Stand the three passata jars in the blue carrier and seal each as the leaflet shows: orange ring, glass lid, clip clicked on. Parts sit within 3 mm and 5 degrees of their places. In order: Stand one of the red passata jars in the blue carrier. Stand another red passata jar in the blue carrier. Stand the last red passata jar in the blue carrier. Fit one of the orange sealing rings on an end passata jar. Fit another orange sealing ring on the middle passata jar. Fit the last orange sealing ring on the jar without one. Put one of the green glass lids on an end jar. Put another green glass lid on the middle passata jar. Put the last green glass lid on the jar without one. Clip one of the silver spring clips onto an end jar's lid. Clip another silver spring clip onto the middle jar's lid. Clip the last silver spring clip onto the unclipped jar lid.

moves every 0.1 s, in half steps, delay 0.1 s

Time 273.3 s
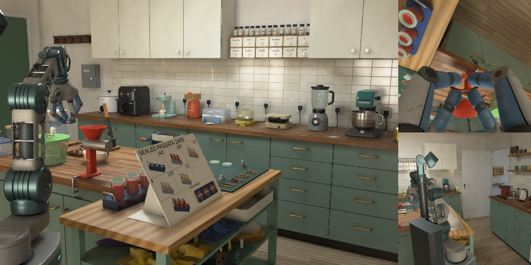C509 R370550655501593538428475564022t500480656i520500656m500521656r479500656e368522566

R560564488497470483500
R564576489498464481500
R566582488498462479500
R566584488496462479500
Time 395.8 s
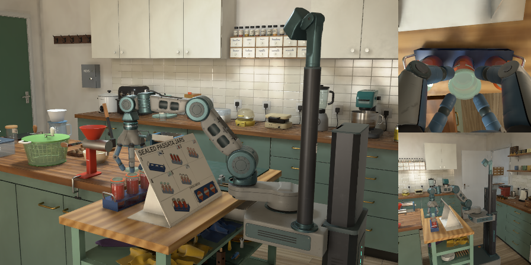C509 R429601664500600500402500480051t500465657i535500657m500535658r466500657e499538646

Ri493498498m499493498r508498497
Ri493498498m499493498r508498497
R502502502i493498498m499493498r508498497
R502506502500502500500i493498498m499493498r509498498
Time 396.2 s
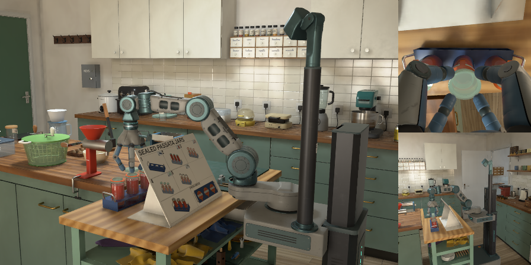C509 R429601664500600500402500480051t500465657i535500657m500535658r466500657e499538647

R502512502i493498498m499493498r509498498
R502518502i493498498m499493498r509498498
R500518502i493498498m499493498r509498497
R500512500i493498498m499493498r509498497
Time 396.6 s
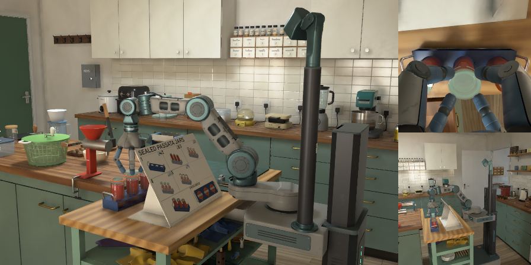C509 R429604665500600500402500481051t500465657i535500657m500535658r466500658e499538647

R500506500i493498498m499493498r509498497
Ri493498498m499493498r508498497
Ri493498498m499493498r508498497
Ri493498498m499493498r508498497
Ri493498498m499493498r508498497
Rt500502499i497499499m500497499r504499499
Rt500499500i501500500m500501500r499500500
Rt500497500i503500500m500502500r498500500
Rt500496500i504500500m500504500r496500500
Rt500494500i505500500m500507500r493500500
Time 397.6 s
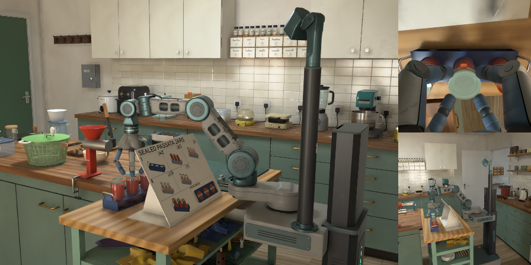C509 R429605665500600500402500481054t500463657i537500657m500536658r464500658e499538647

Rt500496500m500506500r494500500
Rm500503500r496500500
Rr499500500
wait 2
R502482500
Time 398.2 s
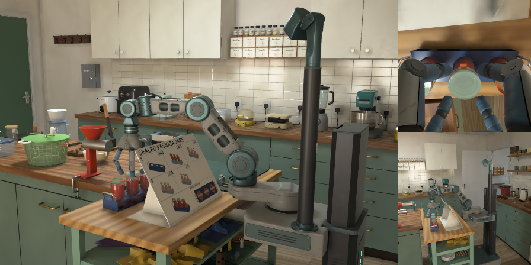C509 R429605665500600500402500481065t500458657i542500657m500542658r458500658e499538647

R504462501t500499501m500499500r501500500
R518446500t500502500i495500499m500494499r506500499
R531438507502500502500t500502500i499500500m500499500r502500500
R538430533504502509500t500503499i495500499m500495499r505500499
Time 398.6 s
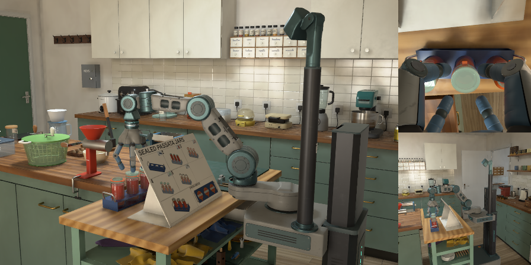C509 R431599665500600500402500481064t500458657i541500657m500541658r459500658e501536647

R538426561505502513500t500501500i501500500m500502500r499500500
R535430585509502516500
R530438600508504518500t500499501i502500501
R532454607509504516500m500501500
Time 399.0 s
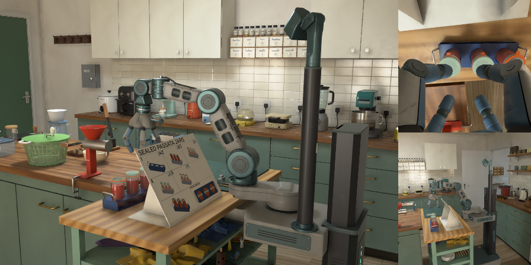C509 R438583677490599504402491482060t500460657i539500657m500539657r461500657e511530648

R540472617510506512500
R549492617507506508500
R552512611505504503500
R555534614502504500500
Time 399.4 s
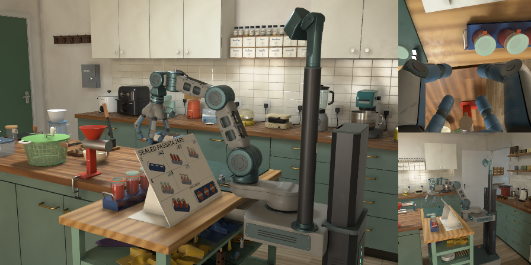C509 R447576700481598511403483485062t500459658i541500658m500540657r460500657e520528658

R555548608499506496500
R552560599495506493500
R549570594494504491500
R548578592492504488500
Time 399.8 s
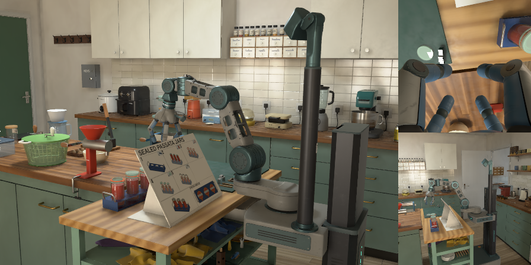C509 R457584721483598512402485488062t500459658i541500658m500540657r460500657e524530671

R543582587491502486500
R538588580491502486500
R536590571492502488500
R529584557494502491500
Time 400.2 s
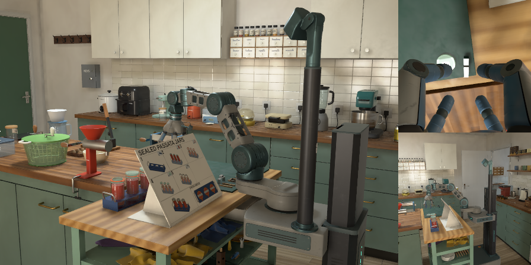C509 R468601740493600505401493491062t500459658i541500658m500540657r460500657e521538686

R519572543495502493500
R511554527
R507536514
R505516505
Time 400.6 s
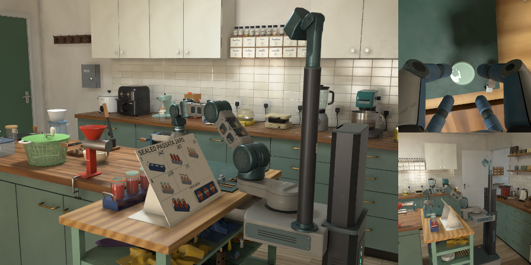C509 R474620752500600499400500492062t500459658i541500658m500540657r460500657e519547696

R502504502500500500500
hold
hold
hold
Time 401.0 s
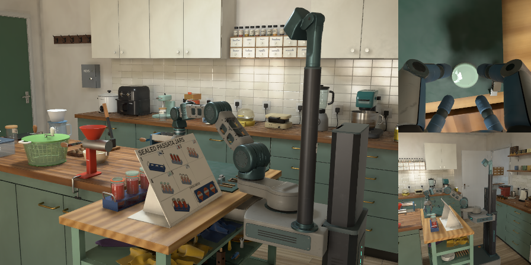C509 R474622753500600499400500492062t500459658i541500658m500540657r460500657e519548697

hold
R498506500
R498514500
R498526500
R498532500502500498500
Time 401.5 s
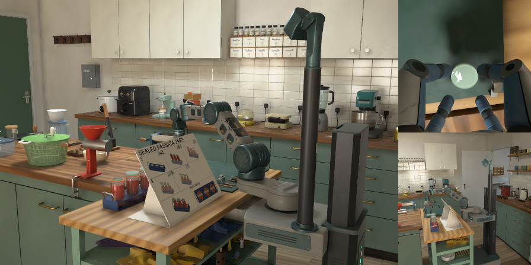C509 R474624753500600500400500492062t500459658i541500658m500540657r460500657e519548697

R498534502
R498530500500500500500
R500524500
R502514500
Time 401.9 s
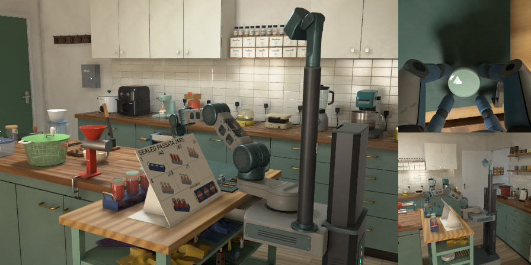C509 R474631753500600500400500492062t500459658i541500658m500540657r460500657e517550697

R500506500
R500502500
hold
Rt500506500i495500500m500496500r504500500
hold
Ri495500500m500496500r504500500
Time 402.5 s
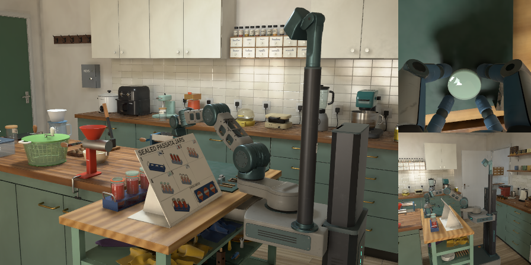C509 R474632753500600500400500492062t500459658i541500658m500540657r460500657e517550697

Rt500506500i495500500m500496500r504500500
Rt500506500i495500500m500496500r504500500
Rt500502499i498500499m500499500r501500500
Rt500504498i494500498m500494498r505500498
Rt500505497i491500497m500491497r508500497
Rm500492497
hold
